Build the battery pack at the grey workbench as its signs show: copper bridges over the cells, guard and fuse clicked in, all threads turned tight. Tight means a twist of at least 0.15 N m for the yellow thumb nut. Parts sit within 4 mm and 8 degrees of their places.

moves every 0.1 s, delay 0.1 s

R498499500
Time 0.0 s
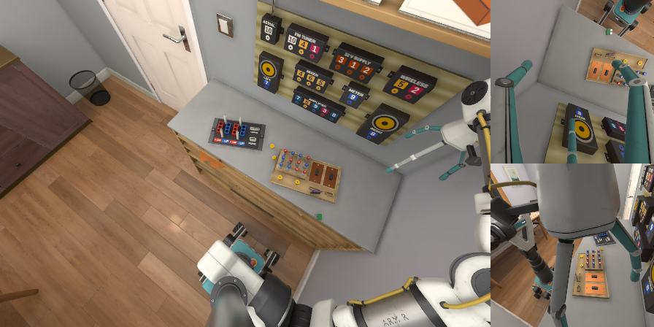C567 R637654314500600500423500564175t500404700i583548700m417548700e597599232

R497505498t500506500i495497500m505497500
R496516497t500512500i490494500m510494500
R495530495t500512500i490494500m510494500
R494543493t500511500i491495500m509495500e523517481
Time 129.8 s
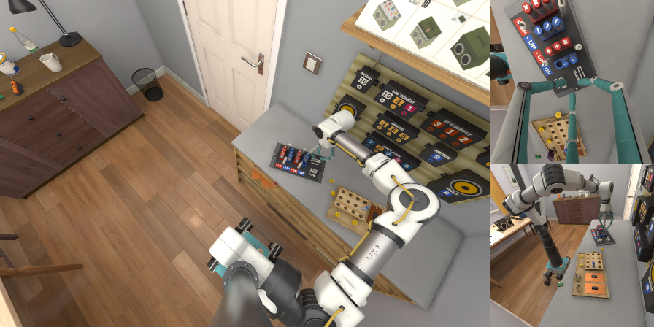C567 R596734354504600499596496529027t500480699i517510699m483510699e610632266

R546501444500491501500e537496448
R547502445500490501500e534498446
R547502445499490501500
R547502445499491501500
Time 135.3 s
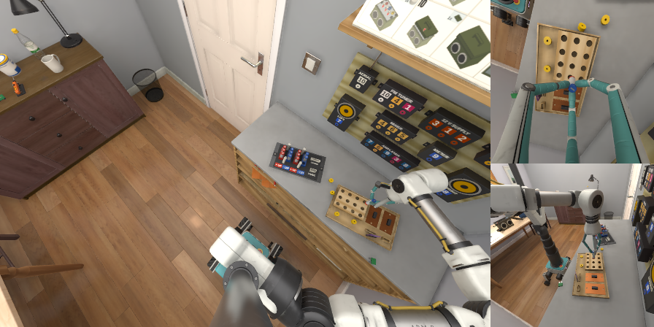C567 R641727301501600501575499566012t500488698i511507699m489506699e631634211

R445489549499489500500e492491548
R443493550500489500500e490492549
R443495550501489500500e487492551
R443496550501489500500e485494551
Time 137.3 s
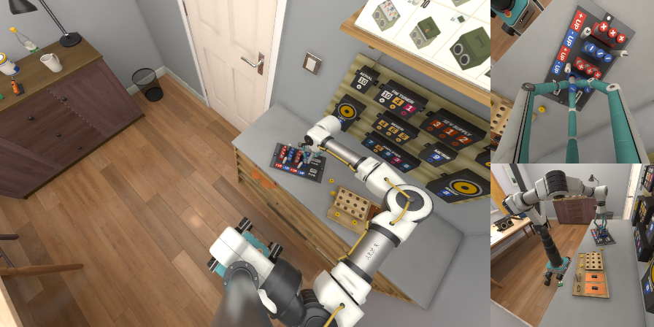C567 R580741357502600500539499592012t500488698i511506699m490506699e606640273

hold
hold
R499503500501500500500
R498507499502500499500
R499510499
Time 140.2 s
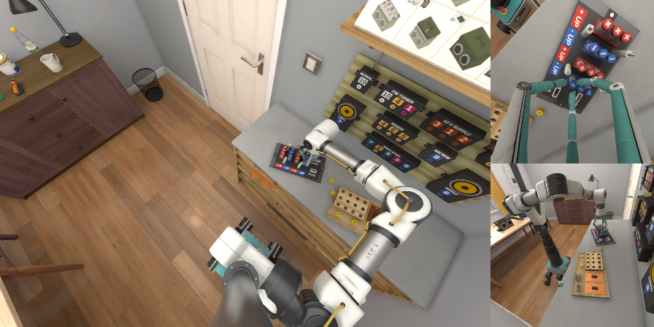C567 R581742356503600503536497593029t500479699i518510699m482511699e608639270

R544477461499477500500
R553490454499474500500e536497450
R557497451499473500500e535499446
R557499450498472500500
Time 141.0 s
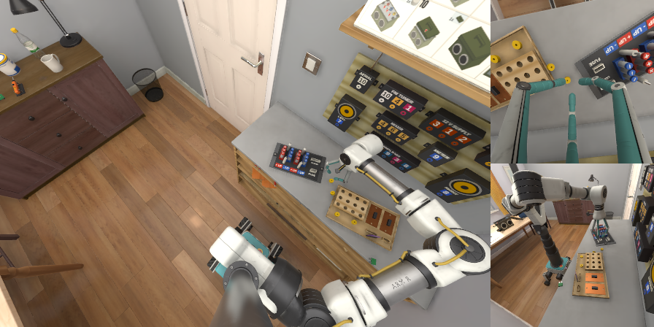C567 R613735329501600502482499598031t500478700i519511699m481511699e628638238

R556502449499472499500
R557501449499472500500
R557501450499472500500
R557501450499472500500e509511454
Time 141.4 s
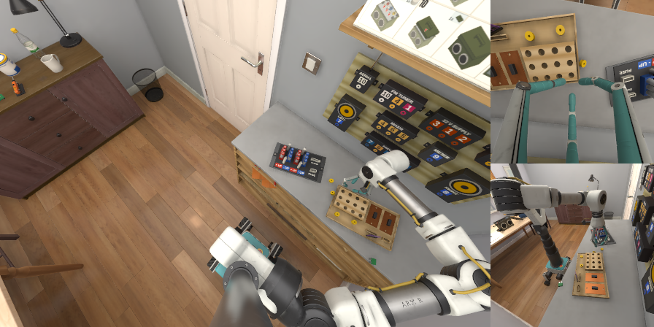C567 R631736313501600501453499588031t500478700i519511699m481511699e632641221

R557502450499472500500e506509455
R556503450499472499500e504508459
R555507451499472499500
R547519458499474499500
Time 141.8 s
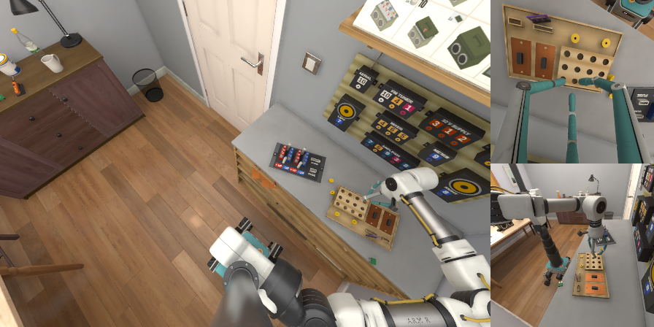C567 R647737300500600501432499573031t500478700i519511699m481511699e633643210

R538531466499477500500
R523539478499484500500
R512538489
R503526496
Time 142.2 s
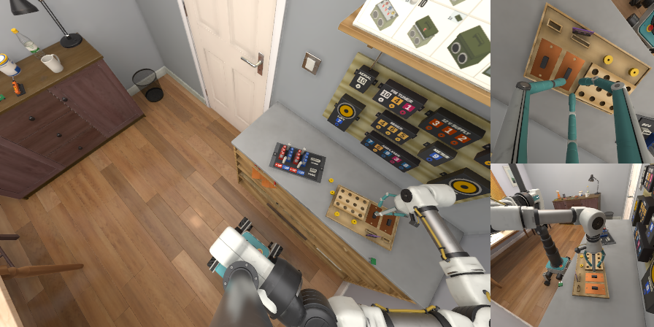C567 R661746288499600500415499552031t500478700i519511699m481511699e634649203

hold
hold
hold
hold
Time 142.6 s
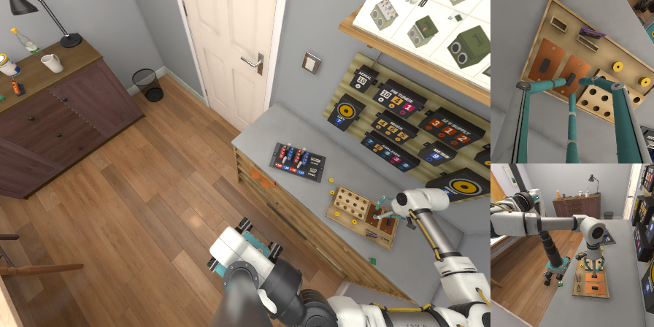C567 R661751287500600500414500550031t500478700i519511699m481511699e634651204

R498510500e500501503
R498520500
R498526500
R499524500
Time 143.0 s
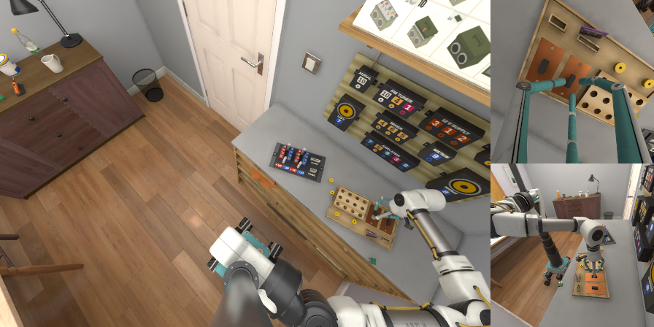C567 R661755288500600500414500550031t500478700i519511699m481511699e634651204

R499517499
hold
hold
Rt500504500i498499500m502499500
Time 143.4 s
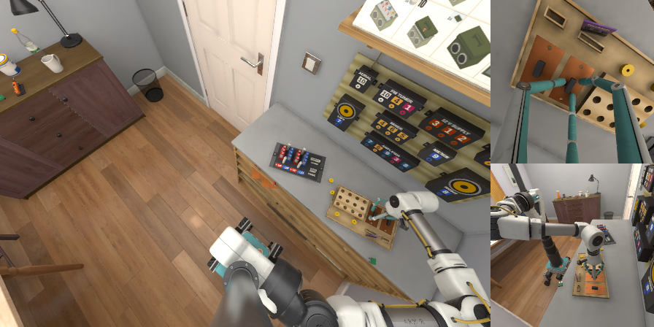C567 R661761287500600500414500550031t500478700i519511699m481511699e634654206

Rt500506500i496498500m504498500
Rt500506500m504498500
Rt500506500i496498500m504498500
Rt500506499i496498500m504497500
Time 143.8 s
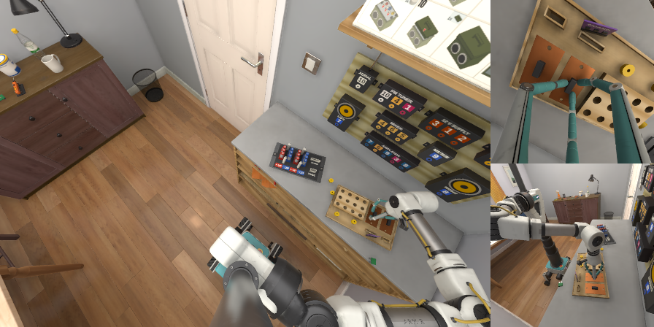C567 R661761287500600500414500551021t500484700i515509699m485509700e634654206

Rt500501499i496498500m504497500
Ri496497500m500499500
Ri496496500
Rt500501500i495496500
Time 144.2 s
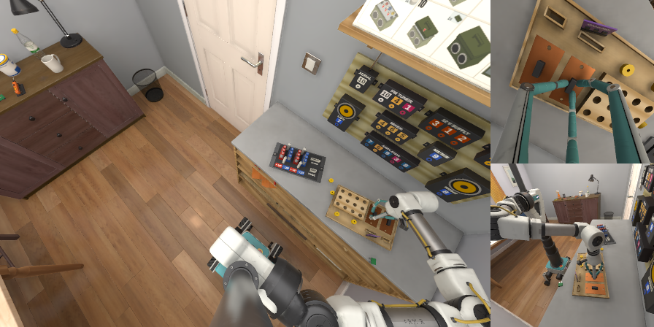C567 R661761287500600500414500550018t500484700i512507700m486508700e635654206

Ri498498499m503498499
Rt500507498i493495497m509495497
Rt500512495i486491493m515491494
Rt500515494i483489492m516490493
R498498500i486489494m512491495
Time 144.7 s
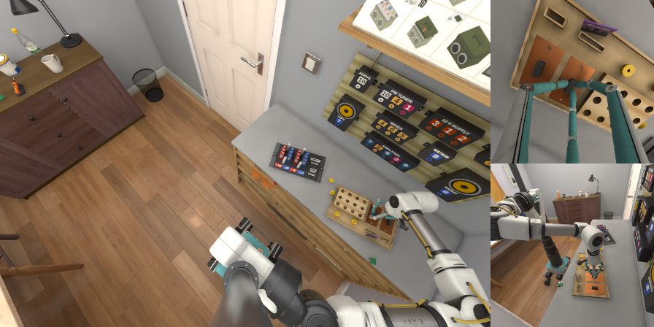C567 R661761287500600500414500551010t500485699i507506698m492506698e634654206

Rt500515496i490489495m509490496
Rt500514496i491488495
hold
hold
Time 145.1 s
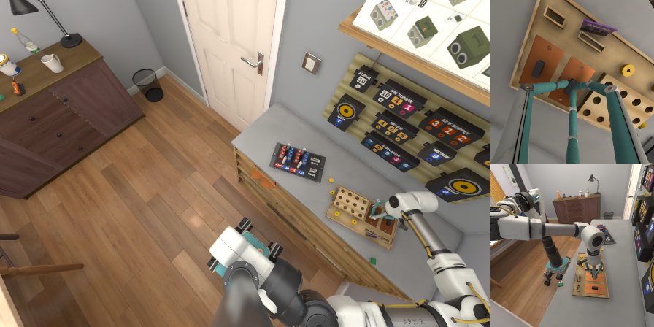C567 R661761287500600500414500550009t500485699i505506698m493506698e634654206

R499492500i491487495m508489495
R499485500
R498475500
R498465500t500515495i493487495m507490496
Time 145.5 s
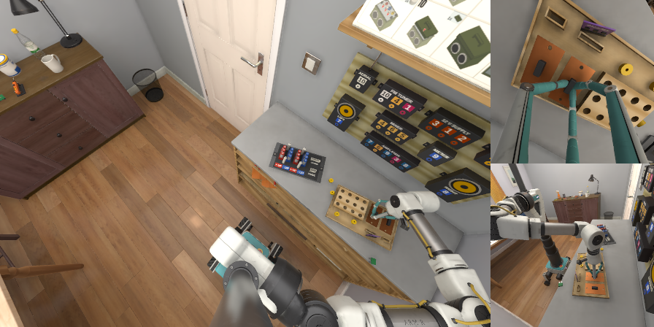C567 R661758287500600500414500551008t500484699i505505698m493505698e634653205

R497451501e498483493
R493441504e498479495
R478445515500499500500e498479504
R463457528500498500500e498482516
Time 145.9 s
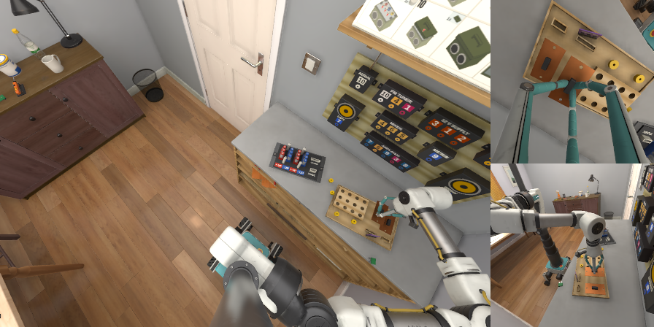C567 R660745288500600500414500551008t500484699i506505698m493505698e634649203

R449472539500497500500i494487495m506489496e498486526
R442483545500497500500e498490535
R438490547500497500500e496490540
R437493547500497500500
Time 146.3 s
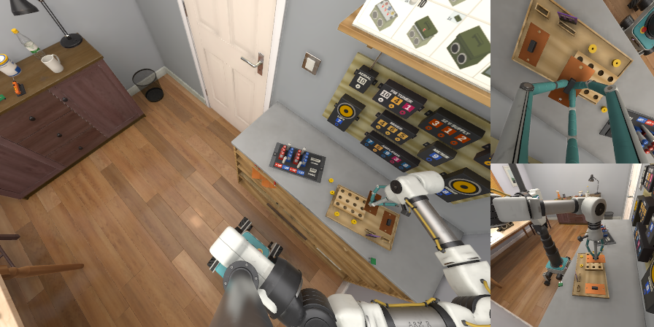C567 R643736302500600500412500548009t500484699i506505698m493505698e633642213

R437495548500497500500t500516494i495487496m505490497
R438495548500497500500
R437496548500497500500e488494551
R438496548500497500500e486496551
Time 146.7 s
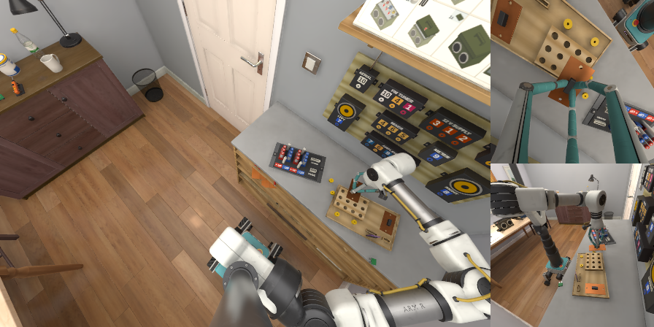C567 R624734317500600500411501545009t500484699i506504698m492504698e630640228

R437496548501497500500m504489496e483495552
R437496547501497500500e480497553
R437496547500496500500e477499553
R437496547e473500555
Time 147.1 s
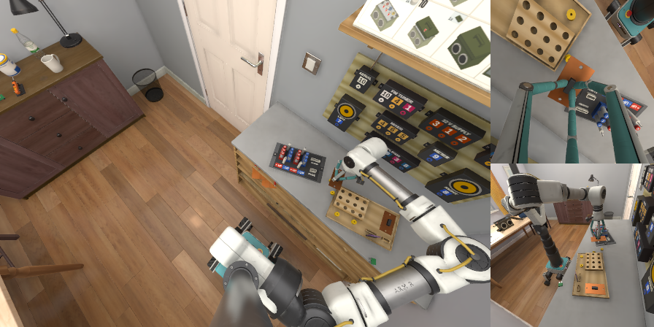C567 R608734330501600500409501542009t500483699i506504698m492504698e626639241

R438495548501497500500e471501553
R437495548501497500500e467501553
R437496547501497500500e464504553
R437496547501497500500e460505553
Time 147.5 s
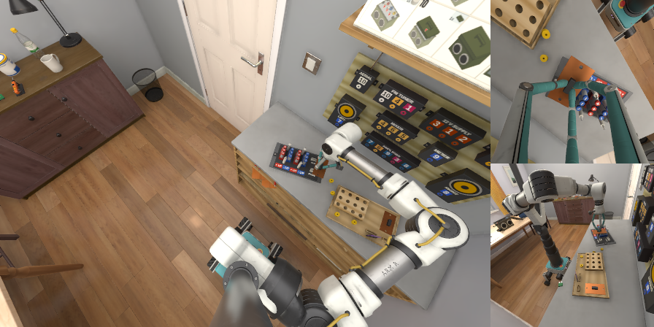C567 R589733345501600500408501539009t500483699i506504698m492504698e617638258

R437496548501497500500e456506552
R438496548501497500500e453508550
R439499546501497500500e451512548
R442504543500497500500e449514544
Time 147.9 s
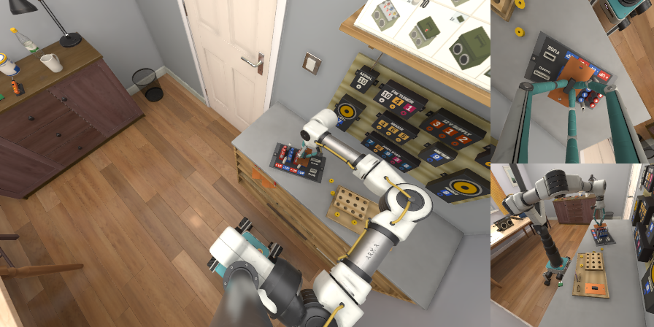C567 R568732362501600500407501536009t500483699i506504698m492504698e600640278

R453512534500497500500
R466516525
R480514514
hold
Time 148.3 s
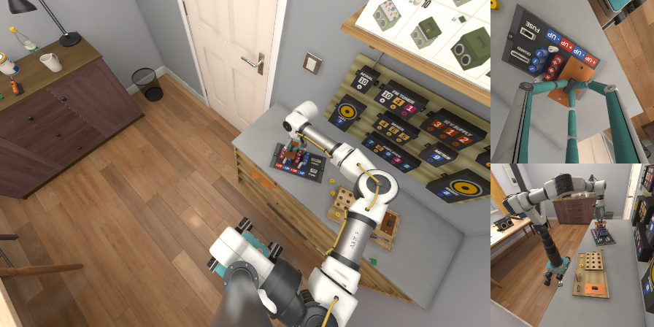C567 R557736370501600500406501533009t500483699i506504698m492504698e591644286

hold
Rt500518494i496488496m504490497
R498499499501500499500
hold
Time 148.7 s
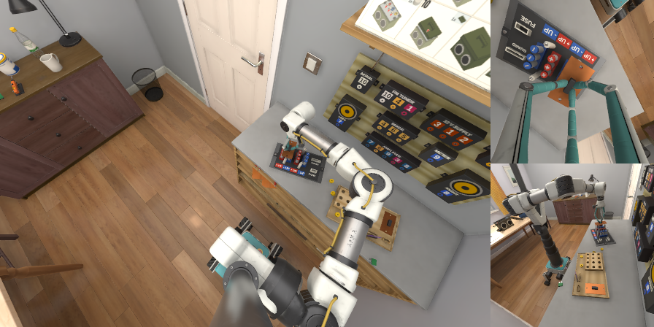C567 R556738372501600500406500533009t500484699i506504698m492504698e589646287

hold
hold
R498501500499499499500
R498504501499498497500
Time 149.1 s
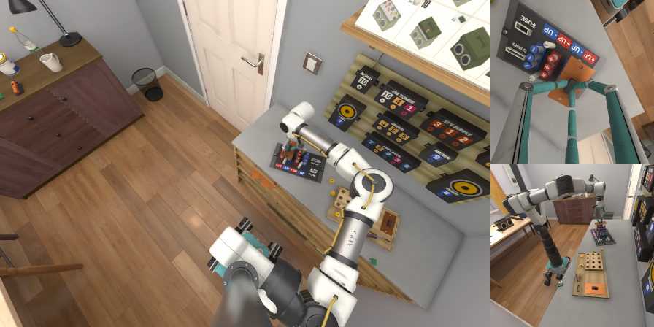C567 R555738372501600501406501533009t500484699i506504698m492504698e589645287

R497506501
R498507500
R499509499
R499510499
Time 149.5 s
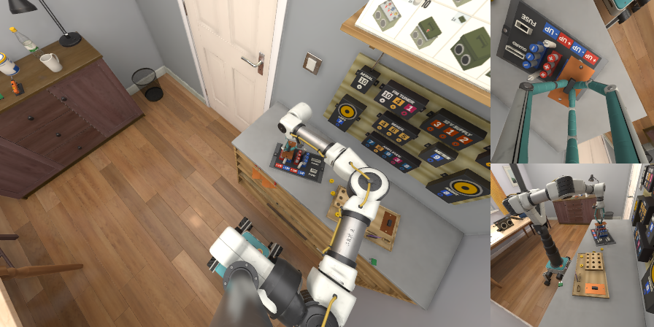C567 R555740372504600500405503532009t500484699i506504698m492504698e587646288

R498510499
R498508500
R498506500
R499504500
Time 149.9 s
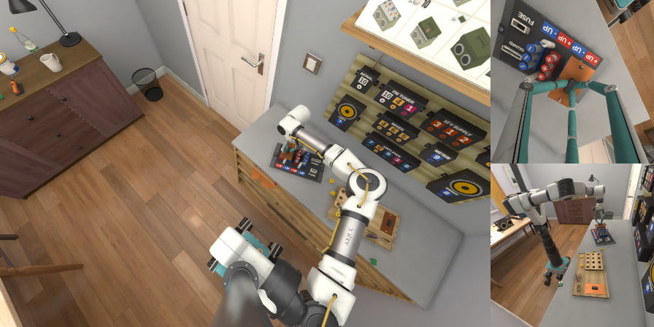C567 R555743372504600500405504532009t500484699i506504698m492504698e587648289

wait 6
R498500499
hold
hold
R499500499t500514495i496492497m503493498
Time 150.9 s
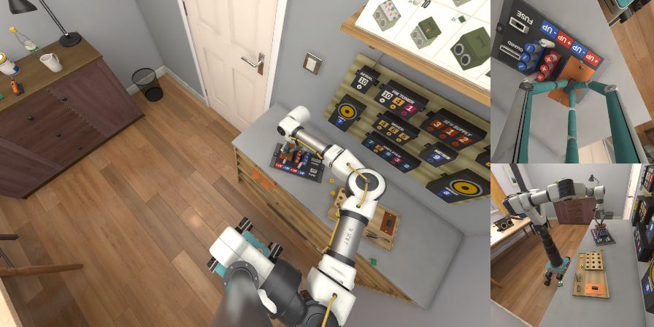C567 R555744372504600500405504532009t500484699i506504698m492504698e587649289

Rt500505498i499497499m501497499
Rt500499500i501500500m499500500
Rt500499500i501500500m499500500
Rt500498500i502500500m498500500
Rt500498500i503501500m498501500
Rt500495500i508503500m493503500
Rt500494500i512505501m491505501
Rt500495501i512505502
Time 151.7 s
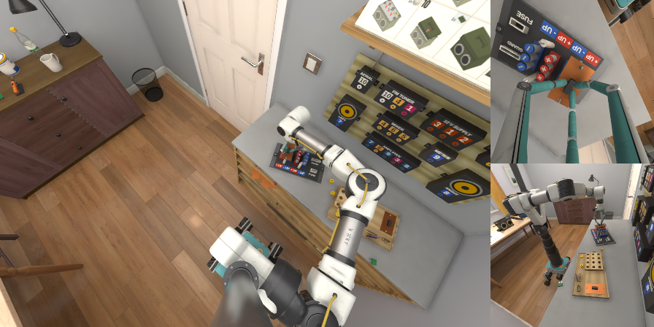C567 R555745372504600500405504531017t500480699i509507698m489507698e587649289

Ri510504503m495503502
R498500500t500502500i508503502m496502502
Rt500504500i507503502m497502502
Ri506503502
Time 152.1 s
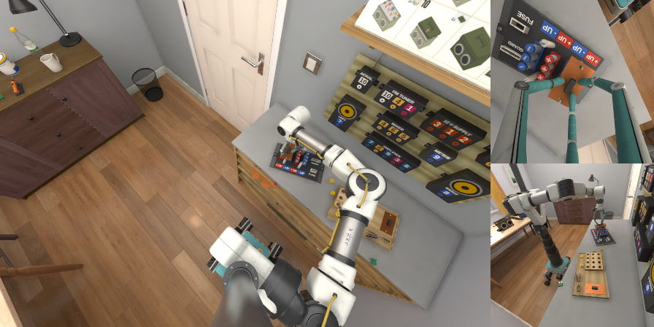C567 R556744372504600500405504532032t500476700i519511699m482510699e587649289

hold
R498499500t500499500m496502501
R498489499t500499500e498494501
R501477497e501485498
R514469488500501500500i500500501m500500499
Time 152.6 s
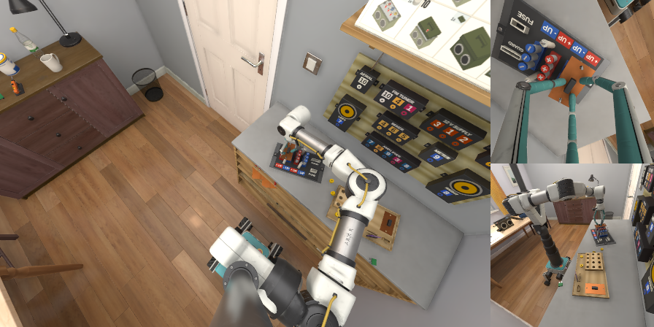C567 R555744372504600500405503532035t500478700i523512700m479512700e587649289

R530470476500502500500i496498499m502499499
R545478465500503501500
R553487458i497499499e548485461
R556495455500503501500
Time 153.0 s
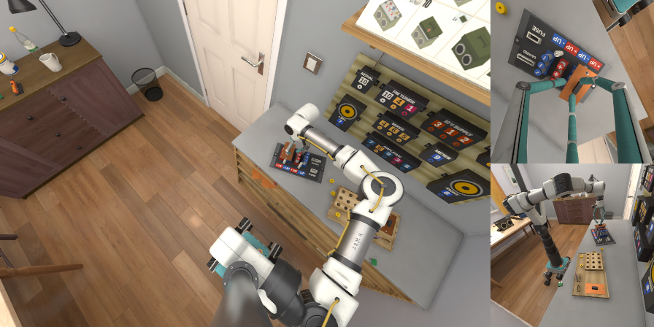C567 R563735366504600500406503533034t500478700i521512700m480512699e595642282

R557498454500503500500
R557500454499503500500e543495452
R557501454499503500500e539497453
R557501455499503500500e536499452
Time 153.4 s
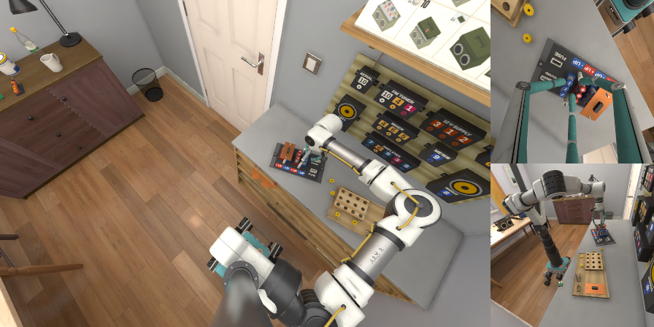C567 R583734351503600500407502536033t500478700i520511700m480511699e613639264

R557500455500503500500e534500450
R557500455500503501500e531500449
R557501454
R557501454499503500500
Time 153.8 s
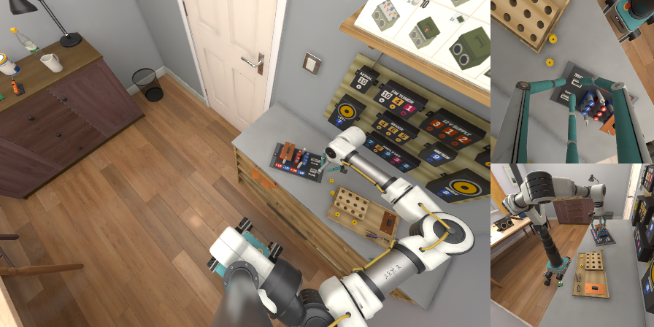C567 R599735338502600500408502539033t500478700i520511700m480511699e621639252

R557501454499503500500
R557501455e519504448
R557500455500503500500e516503450
R557500455500503500500e514505450
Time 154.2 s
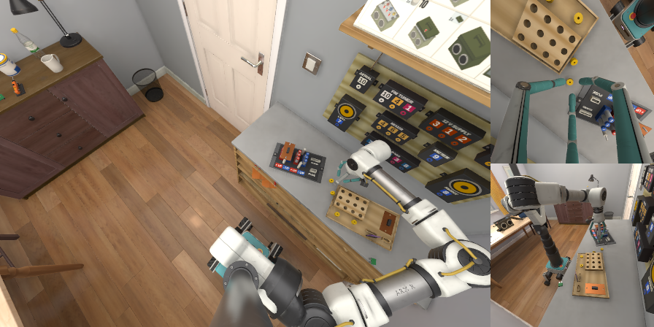C567 R617736324502600500409501542033t500478700i520511700m480511699e629640236

R557500455500503500500e512507452
R557501454500503500500e510509454
R557501454500503500500e507507456
R557501454499503500500e505507460
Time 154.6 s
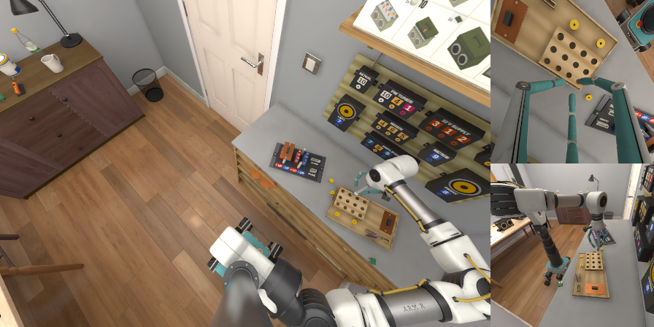C567 R636737311501600500410501544033t500478700i520511700m480511699e632642221

R557500455e504509464
R557500455500502500500e503509466
R557500455500503500500e502510469
R557503454500503500500e501508473
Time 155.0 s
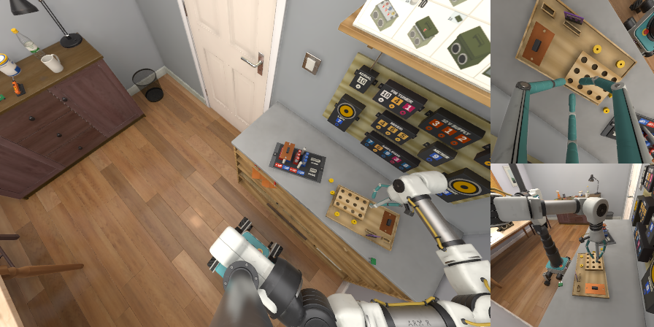C567 R656737295500600500412500547033t500478700i520511700m480511699e634644206

R555507456500503500500
R547519462
R536532470500502499500
R522538481499502499500
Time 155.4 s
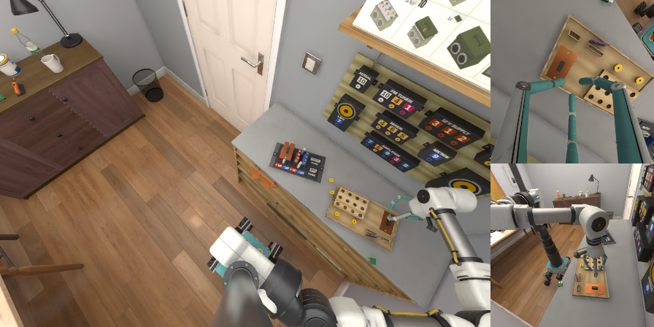C567 R673741282499600500413499550033t500478700i520511700m480511699e634648200

R511536491
R503525496
R499513499
hold
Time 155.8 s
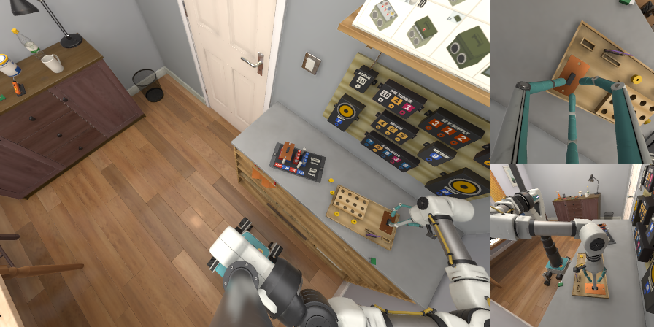C567 R677751278500600500414500551033t500478700i520511700m480511699e634651201

hold
hold
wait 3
R498497500
hold
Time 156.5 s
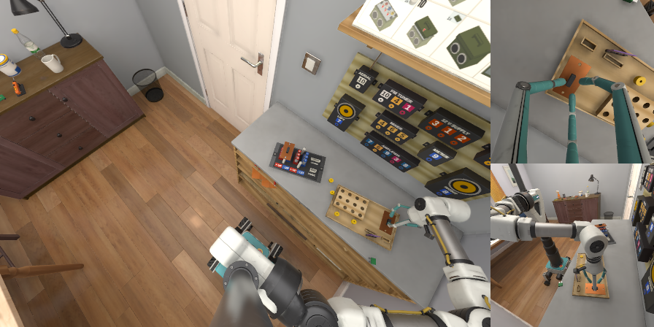C567 R677752278500600500414500551033t500478700i520511700m480511699e634652201

hold
R498508500e500501504
R498518501
R498524501
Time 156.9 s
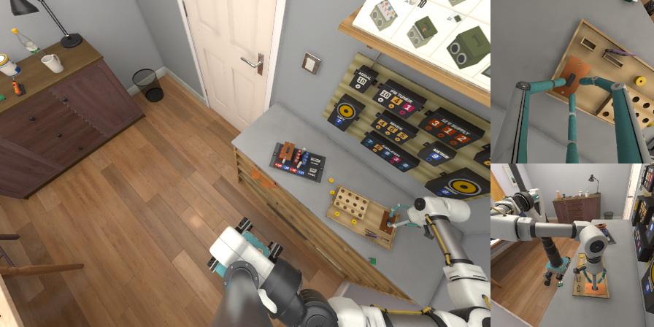C567 R677754279500600500414500551033t500478700i520511700m480511699e634652202

R498523501
R499516500
hold
hold
